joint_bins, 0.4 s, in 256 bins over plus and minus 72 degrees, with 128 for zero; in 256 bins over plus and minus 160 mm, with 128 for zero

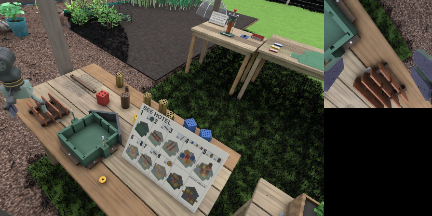R joints -52 109 54 120 53 109 93, 534 -82 216, 0 0 -100, -10 99 0, 102. Torso joints 572. Base. Camera -100 -503 821, 71 -18 -68, -15 -98 10

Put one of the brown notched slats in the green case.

124 123 147 115 147 122 122 93 128 128 128 128
